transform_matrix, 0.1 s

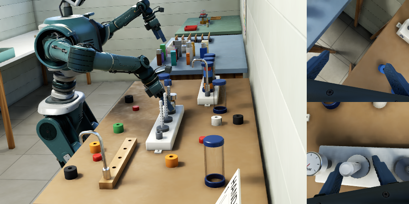R 486 -185 68, 49 14 -86, 26 -96 0, 57. L 345 504 234, 37 18 -91, 44 -90 0, 110. Base. Camera 753 -1750 588, -20 93 -30, 98 18 -8
right matrix: 0.832 0.265 0.488 0.486 0.226 -0.964 0.138 -0.185 0.507 -0.005 -0.862 0.068; gripper: 0.057
left matrix: 0.819 0.437 0.372 0.345 0.397 -0.899 0.183 0.504 0.415 -0.002 -0.910 0.234; gripper: 0.110
base: 0.000 0.000 0.000

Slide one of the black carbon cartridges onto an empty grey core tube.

right matrix: 0.832 0.264 0.488 0.478 0.226 -0.964 0.138 -0.187 0.507 -0.005 -0.862 0.081
